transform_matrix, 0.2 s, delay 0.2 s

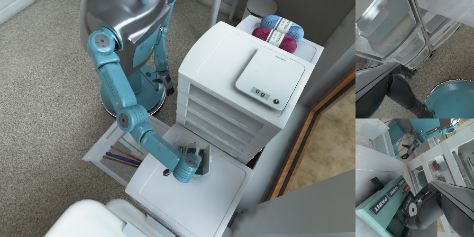R 681 -321 667, 28 14 -95, -45 89 0, 30, tips 15 15 124, 15 75 125, 6 45 62. L 265 -6 477, -46 0 -89, -89 0 46, 96, tips 15 12 123, 21 -106 124, 4 -106 125. Camera 760 -630 1627, -23 39 -89, 83 56 3
right matrix: -0.849 -0.451 0.276 0.681 -0.427 0.893 0.142 -0.321 -0.311 0.003 -0.951 0.667; gripper: 0.030; thumb: 0.015 0.015 0.124; index: 0.015 0.075 0.125; middle: 0.006 0.045 0.062
left matrix: 0.000 -0.887 -0.461 0.265 -1.000 0.001 -0.001 -0.006 0.001 0.461 -0.887 0.477; gripper: 0.096; thumb: 0.015 0.012 0.123; index: 0.021 -0.106 0.124; middle: 0.004 -0.106 0.125

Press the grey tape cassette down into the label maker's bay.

right matrix: -0.849 -0.451 0.276 0.681 -0.428 0.893 0.142 -0.321 -0.310 0.003 -0.951 0.657; gripper: 0.015; thumb: 0.015 0.028 0.122; index: 0.016 0.062 0.123
